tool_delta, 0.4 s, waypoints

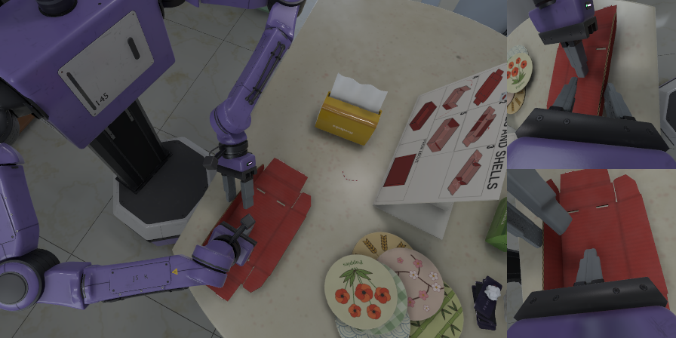R -10 794 195, 34 77 54, 85 -1 -53, 0. L -30 752 260, 9 73 -68, -72 52 47, 51. Base. Camera 814, 1 91 42, 100 -1 0

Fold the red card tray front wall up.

R493499506500498502501 L485474525487501492499 B500500499
